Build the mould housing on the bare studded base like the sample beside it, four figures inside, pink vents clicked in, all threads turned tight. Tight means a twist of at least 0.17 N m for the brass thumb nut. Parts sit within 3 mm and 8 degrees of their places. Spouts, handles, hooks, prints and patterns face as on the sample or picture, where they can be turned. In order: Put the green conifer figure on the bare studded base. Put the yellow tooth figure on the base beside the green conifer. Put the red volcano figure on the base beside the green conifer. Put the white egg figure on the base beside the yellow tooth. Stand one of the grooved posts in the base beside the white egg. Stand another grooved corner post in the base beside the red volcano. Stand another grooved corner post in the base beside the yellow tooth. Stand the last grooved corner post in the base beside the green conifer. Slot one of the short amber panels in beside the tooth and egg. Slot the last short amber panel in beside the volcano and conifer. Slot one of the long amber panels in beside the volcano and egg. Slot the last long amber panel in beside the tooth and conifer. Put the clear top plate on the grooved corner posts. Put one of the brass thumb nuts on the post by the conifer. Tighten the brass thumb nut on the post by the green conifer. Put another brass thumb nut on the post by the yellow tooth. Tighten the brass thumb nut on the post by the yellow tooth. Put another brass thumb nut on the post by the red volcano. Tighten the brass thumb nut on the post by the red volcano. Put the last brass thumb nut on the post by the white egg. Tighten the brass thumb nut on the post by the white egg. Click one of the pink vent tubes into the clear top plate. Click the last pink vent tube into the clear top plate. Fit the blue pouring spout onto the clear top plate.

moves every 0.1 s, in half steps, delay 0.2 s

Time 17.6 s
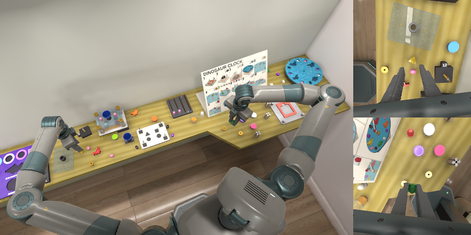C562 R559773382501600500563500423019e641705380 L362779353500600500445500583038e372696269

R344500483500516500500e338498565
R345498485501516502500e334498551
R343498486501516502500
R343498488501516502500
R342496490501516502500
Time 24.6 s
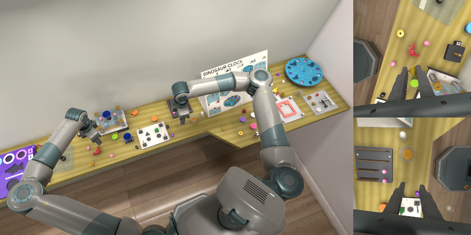C562 R503770387500600500524500403037e591703395 L395772358500600500422500563022e376689278

R651500541499510498500 L655498534500462500500e545488591
R651498543499510498500 L654498538499460498500e553486597
R651498543499512498500 L651498541501460498500
R651498543499512498500 L647498551501460498500
R651500543499512498500 L640502555502464499500
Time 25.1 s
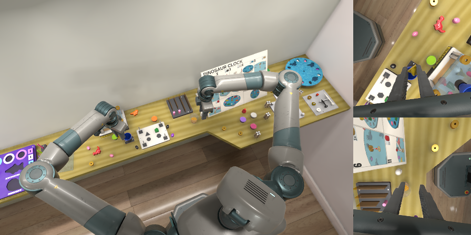C562 R528770394499600500518501402037e614703391 L421772364499600500410500543022e382686290

R651500543500510500500 L619526553500470500500
R650500544500510500500 L589554544500476500500
R650500544500510500500e607502434 L555574529
R645506543499512498500e597500435 L530582516502490499500
R640522541499512498500 L512576507
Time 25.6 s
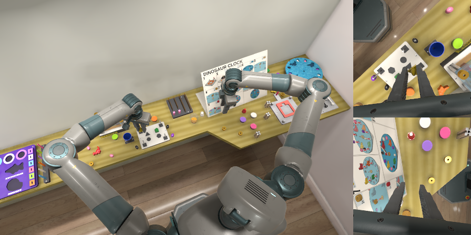C562 R561770404499600500510500400037e644704377 L447777375500600499402500521022e397688311

R628540536501510498500 L504566501502498499500
R600556526502508499500 L502546499
R565558515
R533544506
R513524502
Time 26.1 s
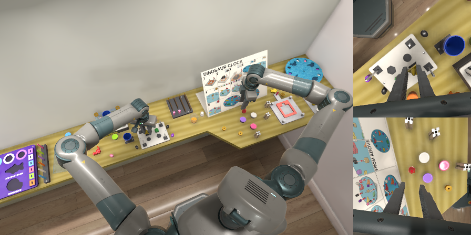C562 R585777411499600500503500400037e659706366 L450790376500600500402500518022e398695314

hold
hold
hold
hold
hold
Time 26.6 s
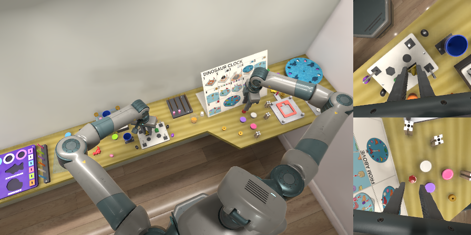C562 R588781412500600500502500400037e659707365 L450791376500600500402500518022e398696314

R497498497 L497498497
R494496495 L496498495
hold
hold
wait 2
R508516498 L499504498
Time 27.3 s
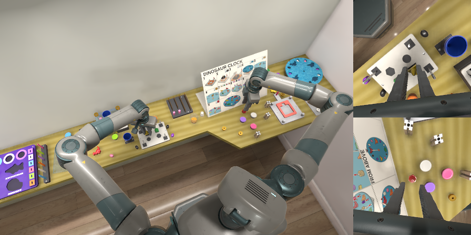C562 R587781412500600500502500400037e659707365 L450791376500600500402500518022e398695314

R515538500499500498500 L499508498
R516560499 L499512498
R510570499 L499512498
R505564496 L498512499e506502506
R501550498 L497512497e506502506
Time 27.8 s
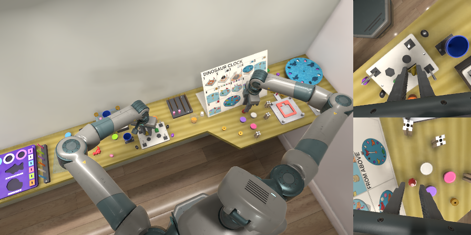C562 R589787412500600500502500400037e660709365 L450792376500600500402500518022e398696314

R499530496 L499508496e503502503
L499504496
hold
hold
hold
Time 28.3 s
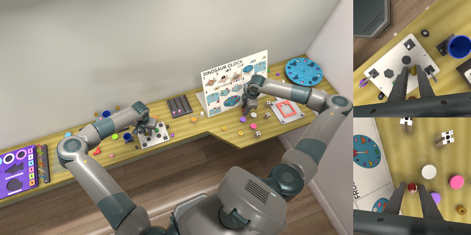C562 R590795412500600500502500400037e659712365 L450794376500600500402500518022e398697315

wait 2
R499498498500500500463 L499498498500500500520
R500498500
hold
R499496498 L499492498
R499494496 L499474498
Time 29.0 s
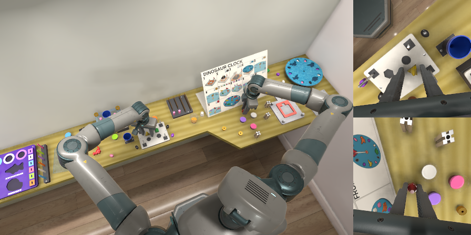C562 R590795412500600500502500400022e659712365 L450794376500600500402500518042e398697315

R499488496 L499448496
R499468496 L494410495
R494442495 L486384490
R477414493500504500500e491470511 L461380474
R452394486500508500500 L432398456
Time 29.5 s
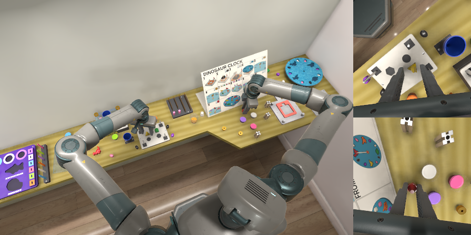C562 R590793412500600500502500400022e659711365 L449786376500600500402500518042e397691313

R417398475500512500500 L401432443
R388414470500518500500 L376464438e435486405
R365440464499520498500 L362486440e436498400
R357462463500524500500 L355494444e440506401
R352478460500524500500 L354498447e445514404
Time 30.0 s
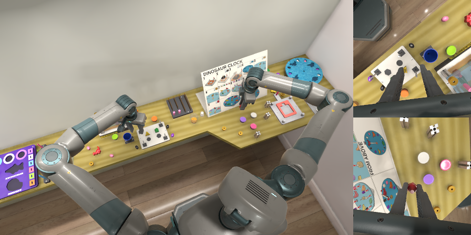C562 R577776409500600500495500400022e651706372 L434770368500600500402500518042e386684296

R349488459500524500500 L351496450e453514410
R349494459500524500500 L349498452e460516416
R347496459500526500500 L347498457e466518425
R347498459501526502500 L347500459e472516431
R347498459501526502500 L348500461
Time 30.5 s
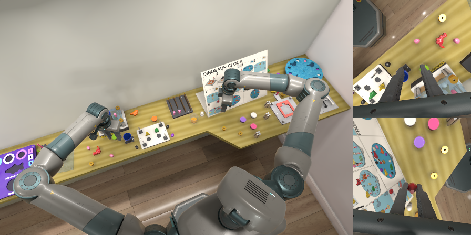C562 R549773402501600500480500402022e629704386 L406770359500600500402500518042e376687278

R349498459501524502500e355500540 L348498463
R349498459501524502500e349496532 L348496463
R349498457501524502500 L348498463
R350498456501526502500 L348500463
R352498454501526502500 L348500463
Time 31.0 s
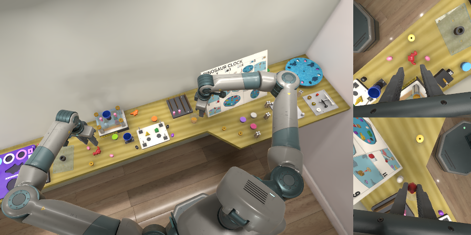C562 R522772396501600500465500406022e607704393 L379770353501600500402501518042e373689269

R353496451500526500500 L349504465
R354498447500524500500 L355520465
R357498444501524502500 L367538468
R359500437501524502500 L400554474
R367506434501524502500 L436558484
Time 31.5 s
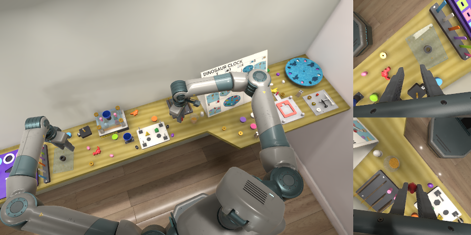C562 R490772386501600499448500414022e572704394 L347772346501600500402501518042e371694265

R389528438501520502500 L470544492
R415554449501516502500
R448574466
R471580480501506502500
R486576490
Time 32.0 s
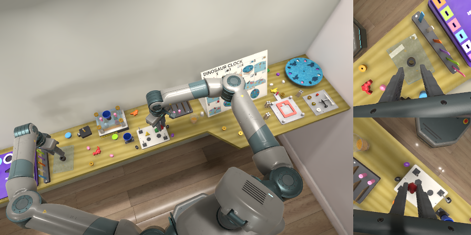C562 R467777375501600499437500422022e550708389 L336781344501600500402501518042e371699267

R494566494
R499544496
hold
hold
R504502499
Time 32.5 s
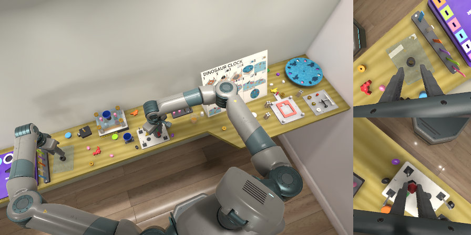C562 R464790374500600499435500424022e548715388 L336781344500600500402500518042e371699267

hold
hold
hold
hold
R504498499 L504496499e504494511
R506498500 L506496500e504492513
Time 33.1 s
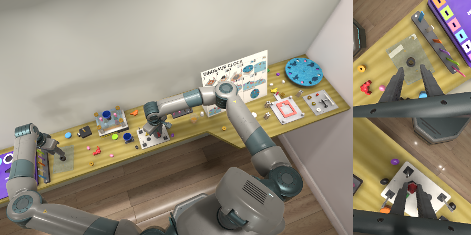C562 R464791374500600499436500424022e548716388 L336781344500600500402500518042e371699267

Le504496511
hold
hold
hold
R501500498
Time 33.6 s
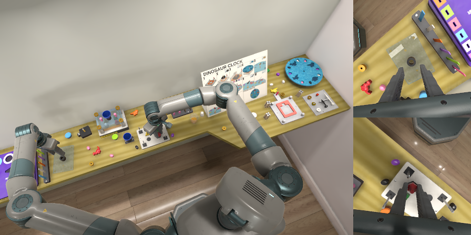C562 R465791374500600499436500424022e549716388 L336781344500600500402500518042e371698267

R501504498
R502508499
R504510499
R504512499
R504512499
hold
R502504499
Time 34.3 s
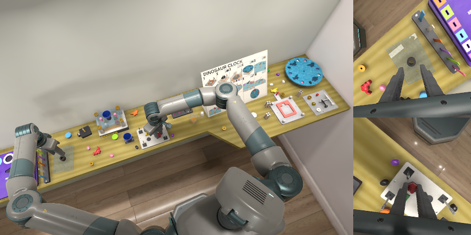C562 R465793374500600499436500424022e549717388 L336781344500600500402500518042e371698267

hold
hold
R502498499502502499514
R502496499
hold
R502492499500500500500
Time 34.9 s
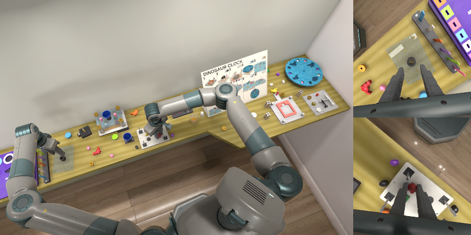C562 R465794374500600500435500424036e548717388 L336781344500600500402500518042e371698267

R503474497
R504452499
R516428505500510500500e513452509
R529416514500522500500e527450513
R546424521500536500500e545454517
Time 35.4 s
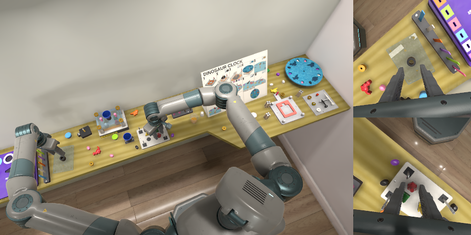C562 R465790374500600500435500424036e549714388 L336781344500600500402500518042e371698267

R556442527500544500500
R564462531500548500500 L504496499
R564476532500550500500
R567486534500552500500
R567492534500552500500
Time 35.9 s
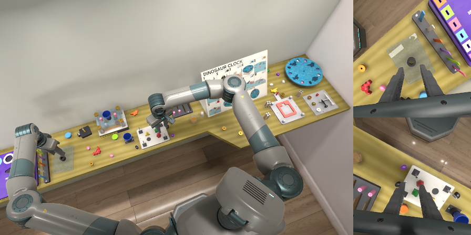C562 R474778378500600500419500442036e559707392 L336781344500600500402500518042e371698267

R566494532500552500500
R566496532500552500500
R566498532500552500500
R565498534500552500500
R565498534500552500500
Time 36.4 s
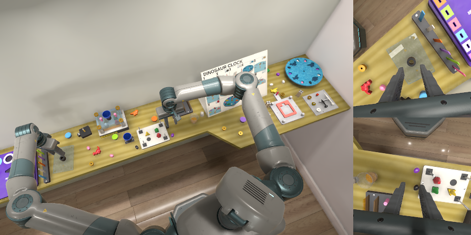C562 R486777385500600500404500473036e572707394 L336781344500600500402500518042e371698267

R565498534500552500500
R567498534500552500500
R566498532500550500500
R566498532500550500500
R566500532499552498500
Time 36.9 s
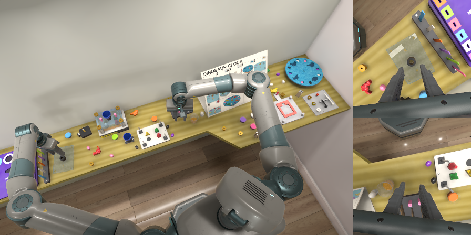C562 R498777392500600500400500508036e585707395 L336781344500600500402500518042e371698267

R567500534499552498500
R567500534500552500500
R566498532500552500500
R566498532500552500500e555498494
R566498532500552500500e556492493
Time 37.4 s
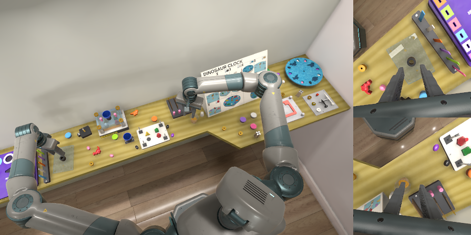C562 R510777398500600500409500541036e597708394 L336781344500600500402500518042e371698267

R567498534500552500500e554494492 Le501508510
R567500534500552500500
R565500534500550500500
R557510529500544500500
R547518523500536500500
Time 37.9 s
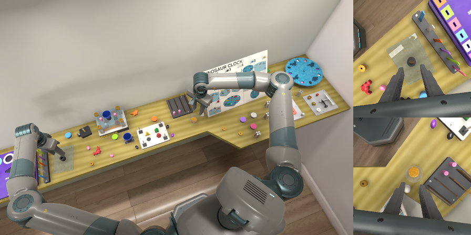C562 R522777405500600500428500569036e608707392 L336781344500600500402500518042e371698267

R532516515500524500500
R519510507
hold
hold
hold
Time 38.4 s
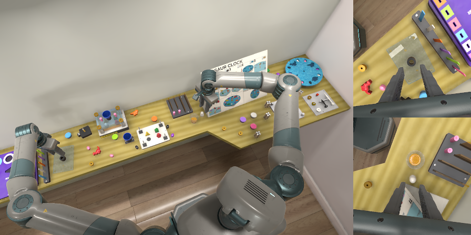C562 R529780408499600500443500582036e613708391 L336781344500600500402500518042e371698267

R499508496502486499500
R494518494502472499500
R489530491502458499500
R487538491500456500500
R491554492500466500500
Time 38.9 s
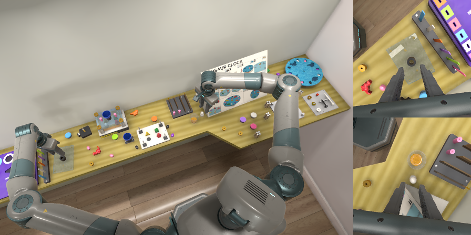C562 R529781408500600500437500578036e613709391 L336781344500600500402500518042e371698267

R496566495
R501566498
R502554499
R502534499
hold
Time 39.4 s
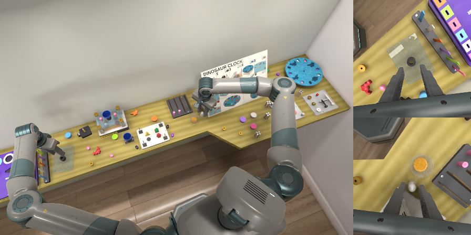C562 R527793407500600500424500565036e611715391 L336781344500600500402500518042e371698267

hold
hold
hold
R502498499500500500464
hold
hold
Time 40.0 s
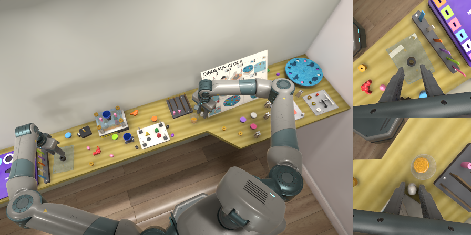C562 R527795407500600500424500565035e611716391 L336781344500600500402500518042e371698267

hold
R501494498
R501488498
R501470498
R501446498
R498412499500498500500e497450505
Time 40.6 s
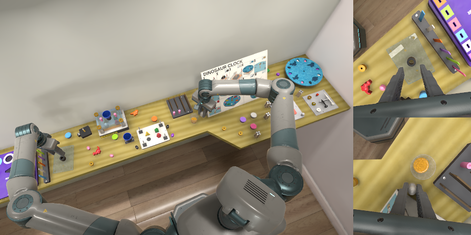C562 R527794407500600500424500565021e610716391 L336781344500600500402500518042e371698267

R489386497500496500500 Le503500510
R458388492500488500500
R426408483500480500500
R394442470499472498500
R376470459500466500500
